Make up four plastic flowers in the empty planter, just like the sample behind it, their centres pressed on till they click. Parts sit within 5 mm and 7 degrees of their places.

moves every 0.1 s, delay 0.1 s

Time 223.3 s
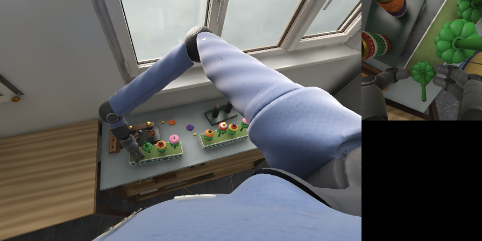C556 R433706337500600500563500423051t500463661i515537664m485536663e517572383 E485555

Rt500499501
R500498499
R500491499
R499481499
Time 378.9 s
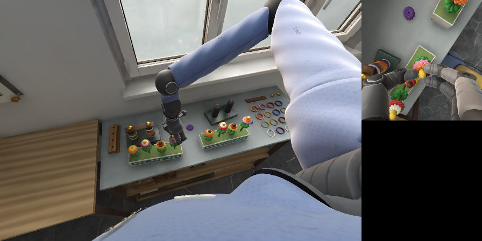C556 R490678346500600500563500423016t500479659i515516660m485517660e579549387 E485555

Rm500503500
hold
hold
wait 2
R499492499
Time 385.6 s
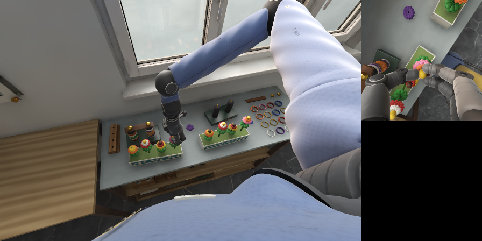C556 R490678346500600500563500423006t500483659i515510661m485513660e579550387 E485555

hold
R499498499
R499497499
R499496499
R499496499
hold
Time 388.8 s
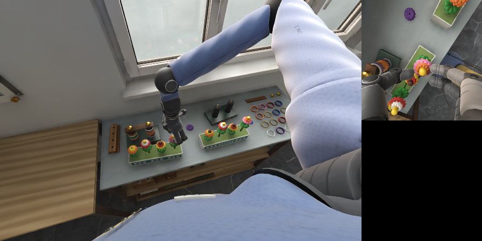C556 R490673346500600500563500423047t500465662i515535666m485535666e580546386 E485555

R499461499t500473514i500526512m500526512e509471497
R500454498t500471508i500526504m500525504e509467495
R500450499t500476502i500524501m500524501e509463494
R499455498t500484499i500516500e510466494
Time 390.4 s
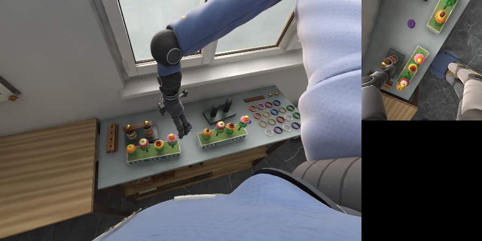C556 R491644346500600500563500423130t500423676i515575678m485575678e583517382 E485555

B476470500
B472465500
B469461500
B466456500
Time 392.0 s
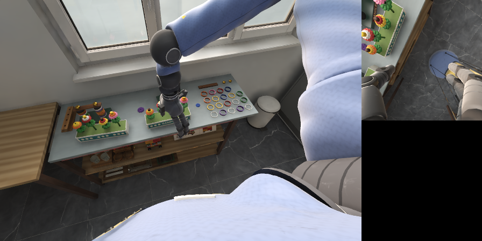C556 R489644347500600500563500423130t500423676i515575678m485575678e581517383 E485555

B466457500
B469461500
B472465501
B476470501
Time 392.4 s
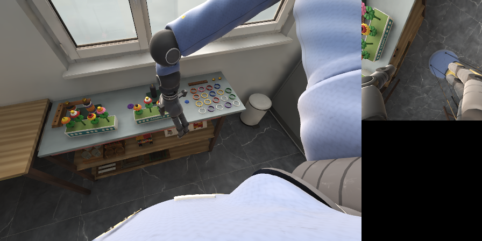C556 R489644347500600500563500423130t500423676i515575678m485575678e581517383 E485555

B481476500
B484480499
B489486500
B494492500
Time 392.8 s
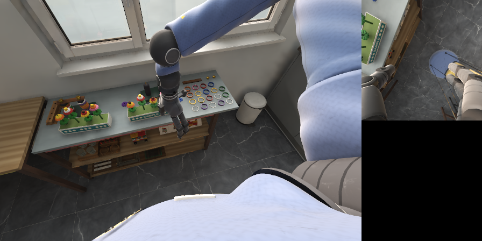C556 R489644347500600500563500423130t500423676i515575678m485575678e580517383 E485555

hold
hold
hold
hold
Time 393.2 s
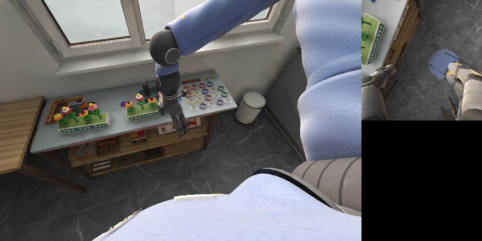C556 R490644347500600500563500423130t500423676i515575678m485575678e581517383 E485555

hold
hold
hold
hold
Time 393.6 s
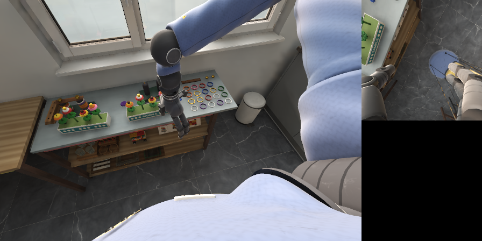C556 R490644347500600500563500423130t500423676i515575678m485575678e582517383 E485555

hold
hold
hold
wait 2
R500502499
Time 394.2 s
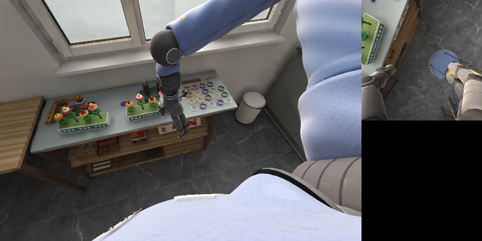C556 R490644347500600500563500423130t500423676i515575678m485575678e582517383 E485555

R499505499e505509499
R499509498e504512499
R499512498e504515499
R499514499e504517500
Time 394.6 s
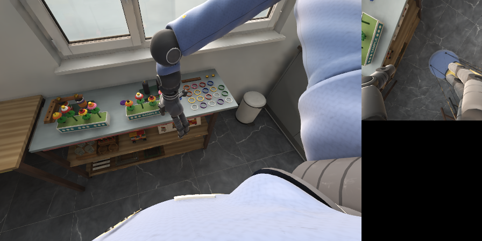C556 R490644347500600500563500423130t500423676i515575678m485575678e582517382 E485555

R499519499e504522500
R499521499e504524500
R500524498e504527500
R500525498e504527500
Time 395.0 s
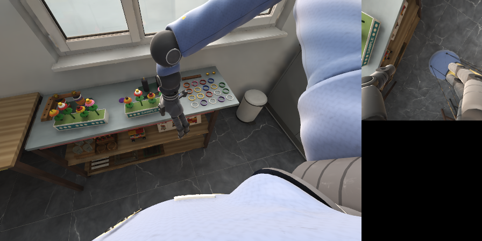C556 R490645347500600500563500423130t500423676i515575678m485575678e582518383 E485555

R499525498e503528500
R499523499e503526500
R499520499e504523500
R499517499e504520499
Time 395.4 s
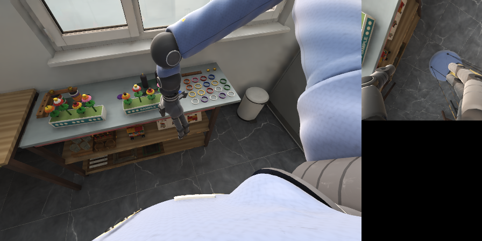C556 R490646347500600500563500423130t500423676i515575678m485575678e581518383 E485555

R499519498e504523499
R499521498e504525499
R499522499e504525500
R499521499e504523500
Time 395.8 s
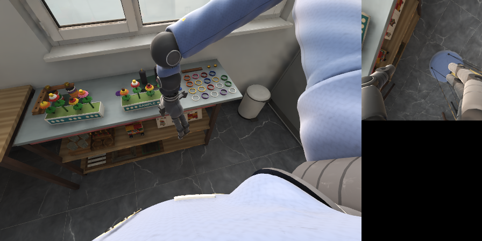C556 R490646347500600500563500423130t500423676i515575678m485575678e582519383 E485555

R500519499e504522499
R500520499e504523499
R499522499e504525500
R499522499e503525500
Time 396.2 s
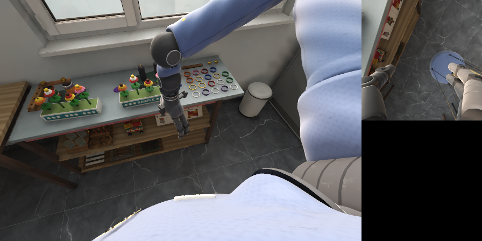C556 R490646347500600500563500423130t500423676i515575678m485575678e582519383 E485555

R499520499e504523500
R499519498e504522500
R499517498e504521499
R500519499e504522499
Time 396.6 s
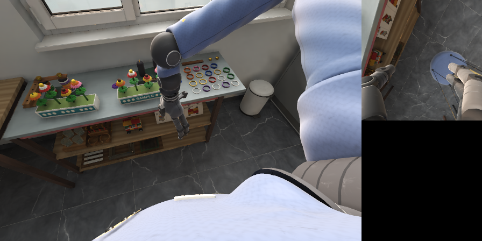C556 R490646347500600500563500423130t500423676i515575678m485575678e582519383 E485555

R500520499e504523499
R499522499e504525500
R499523499e503526500
R499521499e503524500
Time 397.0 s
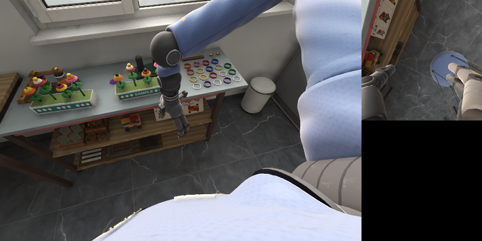C556 R490646347500600500563500423130t500423676i515575678m485575678e582519383 E485555

R500520499e504523500
R499518499e504521500
R499518499e503521499
R499521498e503524500
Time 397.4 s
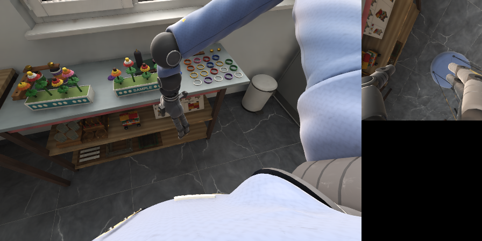C556 R490646347500600500563500423130t500423676i515575678m485575678e582519383 E485555

R500521499e504524500
R500518499e504521500
R499516499e503519499
R499519498e503522499
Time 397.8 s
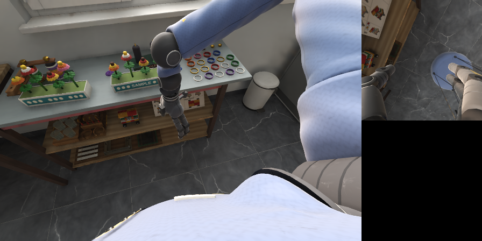C556 R490646347500600500563500423130t500423676i515575678m485575678e582519383 E485555

R499522499e503525500
R500521499e504524500
R500520499e504523500
R500519499e503522500
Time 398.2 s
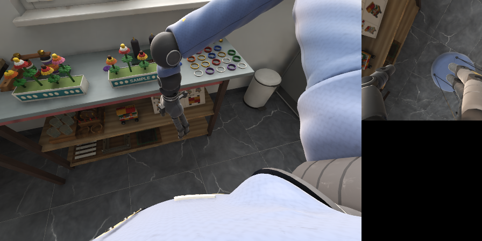C556 R490646347500600500563500423130t500423676i515575678m485575678e582519383 E485555

R499517499e503520500
R499515499e503519499
R499517499e503521499
R500518499e504521499
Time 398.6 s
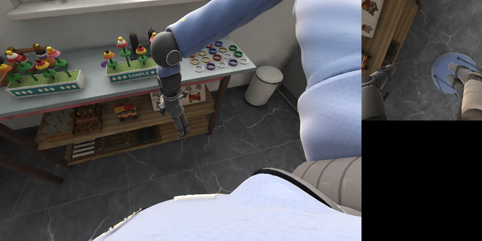C556 R490645347500600500563500423130t500423676i515575678m485575678e582518383 E485555

R500515499e504519499
R499512499e504515499
R499509499e502511499
R499505499e503508500
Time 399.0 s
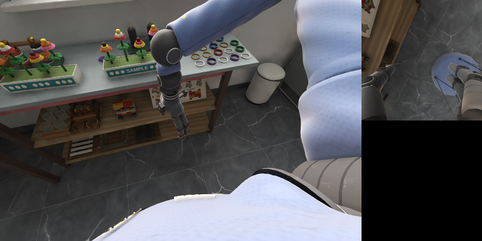C556 R490644347500600500563500423130t500423676i515575678m485575678e582517383 E485555

hold
hold
R500500499
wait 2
R499500499
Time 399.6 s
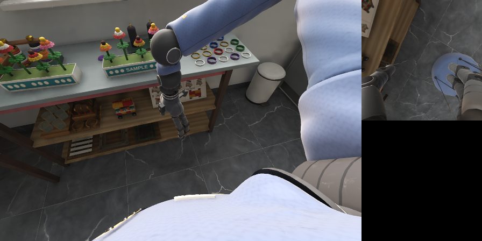C556 R490644347500600500563500423130t500423676i515575678m485575678e582517383 E485555

R499501499
R500504499e503507500
R500507499e504510499
R500511499e503514499
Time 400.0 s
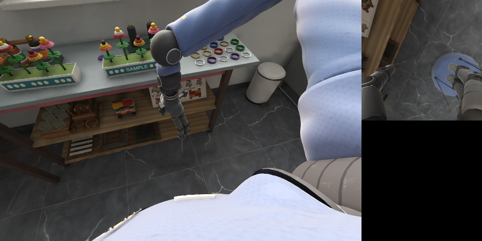C556 R490645347500600500563500423130t500423676i515575678m485575678e582518383 E485555

R499513500e503516500
R499517499e502520500
R499521499e503524500
R500523499e503526500
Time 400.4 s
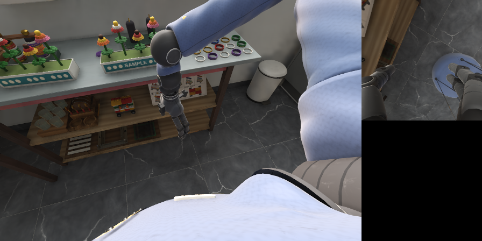C556 R490645347500600500563500423130t500423676i515575678m485575678e582518383 E485555

R500525500e502527501
R500523499e502524501
R499519499e502522500
R499517499e503521499
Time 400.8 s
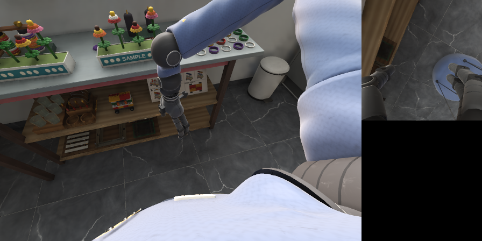C556 R490646347500600500563500423130t500423676i515575678m485575678e582519383 E485555

R499520499e503524500
R500522499e503524500
R500521499e503523500
R500519499e503523500
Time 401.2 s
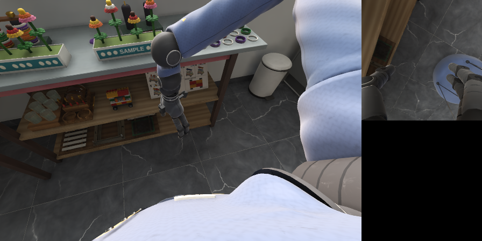C556 R490646347500600500563500423130t500423676i515575678m485575678e582519383 E485555

R499518499e503522500
R499519499e502522500
R500521499e502523500
R500518500e503521499
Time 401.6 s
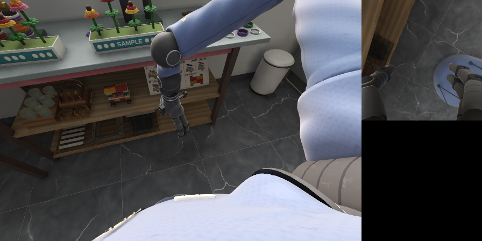C556 R490646347500600500563500423130t500423676i515575678m485575678e582519384 E485555

R499519500e503522499
R499522499e502525500
R500522499e502525500
R500520499e503523500
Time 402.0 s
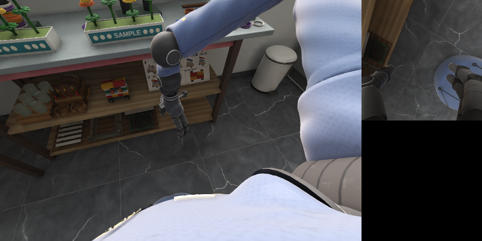C556 R490646347500600500563500423130t500423676i515575678m485575678e582519384 E485555

R500519499e503522500
R499519499e502522500
R499521500e502524500
R500521500e503524500
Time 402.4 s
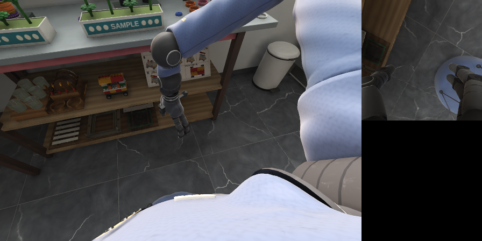C556 R490646347500600500563500423130t500423676i515575678m485575678e582519384 E485555

R500520499e503523500
R500519499e502522500
R499519499e502521500
R499520500e502523500
